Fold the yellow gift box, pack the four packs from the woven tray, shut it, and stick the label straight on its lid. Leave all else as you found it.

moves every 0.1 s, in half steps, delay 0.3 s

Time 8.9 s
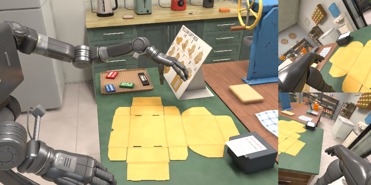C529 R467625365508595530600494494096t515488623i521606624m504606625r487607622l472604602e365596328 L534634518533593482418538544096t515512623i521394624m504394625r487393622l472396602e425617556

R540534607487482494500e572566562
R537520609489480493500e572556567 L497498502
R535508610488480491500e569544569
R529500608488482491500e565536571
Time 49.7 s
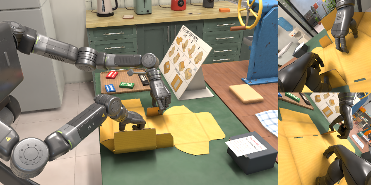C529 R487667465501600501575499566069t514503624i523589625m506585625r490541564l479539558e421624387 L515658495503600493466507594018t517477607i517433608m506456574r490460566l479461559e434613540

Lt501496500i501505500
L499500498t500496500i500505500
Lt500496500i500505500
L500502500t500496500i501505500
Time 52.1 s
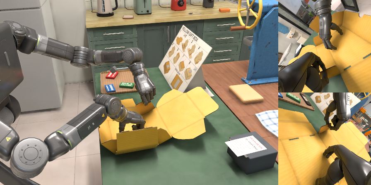C529 R486667466501600501574499567073t513499624i524588625m507586624r490541564l479539558e421625387 L500653501518598511469495595000t517463607i519449608m506456565r490459557l478459552e423618558

Rt503511501i500498501m500499501r500500499l500500499 L473536479496474498500r500498499l500499499
Rt503513501i500496501m500498501r500500497l500500498 L483540475491468501500
Ri500496500 L490546476489470502500
Rt503514501r500500497l501501498 L495554480492476502500
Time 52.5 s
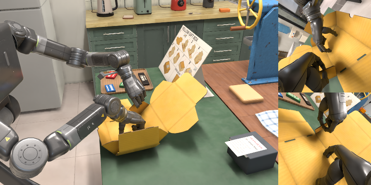C529 R486667465501600501574499567074t512499624i524589625m506587624r490541564l479539558e421625387 L492655498526595517463494593000t517463606i519449608m506455563r490459557l478459552e417622563

Rt503516501i499495500m499497500r500500497l501501498 L497560490496486505500
Rt503513501i499497500l501501498 L496566498
Rt503510501i500498500m500498500r500501497l500500498 L498574504
Rt503508500i500499500r500501498l500501498 L500578507
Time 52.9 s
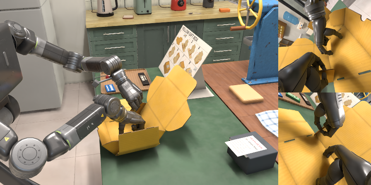C529 R486667465501600501575498566073t513500624i524588625m507588625r490541561l479540556e421625387 L490657493526595516444501583000t514465606i519451608m506453562r490457556l478458551e414627560

R508504502500500500500t502507500m500499500r500501500l500500499 L508504502500500500500
Rt502506501l500500501 L510500508
R507504503500500500500r500500502l500499502 L512498505
hold
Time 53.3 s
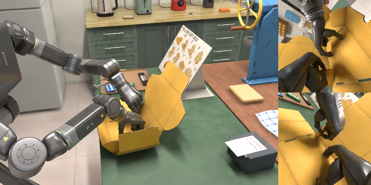C529 R486667465501600501575499566072t513502624i524589625m507589624r490541558l479541553e421624387 L489658490527595517442501582000t514465607i519449610m507453562r490457556l478458551e414629558

Rr500499502
hold
R497506499t501499500i500501500m500501501r500499504l501499503
R497508499t501497500i500502500m500502501r500500504l500500503
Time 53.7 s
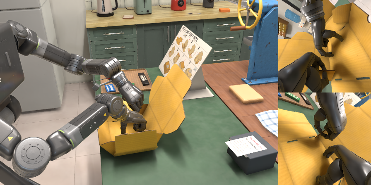C529 R488666466500600500575500567066t515506625i524587625m506587625r490542560l478540554e422624387 L491657491527595518442501581000t517464606i519451609m506454561r490457556l478458551e414628559

R499512498l500500503
R498516497t502497499m500503500r500500502l500500502 L491516501498498504500
R497520495 L478524499497494507500
R495522496t502497500 L473532497496492509500
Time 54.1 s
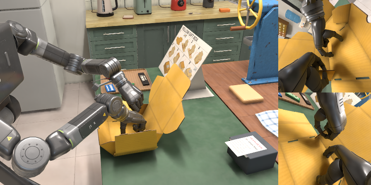C529 R487666466500600500574500567066t514506625i524588625m506587625r490540564l479539557e421624387 L491657491527595518442502582000t517464606i519451609m506454561r490457556l478458551e414628559

Rm500504501l500500501 L474534499496490509500
L481534500
Rt503497501 L488534500t506475482i505520481
Rm500504501 L491536501
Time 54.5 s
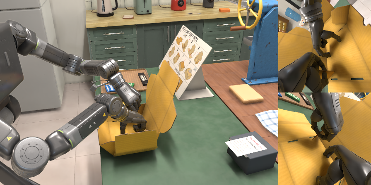C529 R487667466501600501574499567068t514505624i524589625m506588625r490540566l479539559e421624388 L488659491525595517439502580000t515464606i519451609m507454560r490457556l478458551e412629559

Rt503496500 L495538503
L498538504t507476482i505520480
Rt504494500
hold
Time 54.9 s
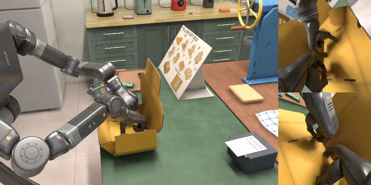C529 R487666466501600500574499567068t514506625i524589625m506589625r490540566l478539560e422624388 L485662490524596517438502578000t514464607i519451609m507455558r490457555l478458551e410631559

Rt504493500
hold
R498496497502500499500t504492500
R496454498502500496500
R499410498505500492500t500499500m500499500
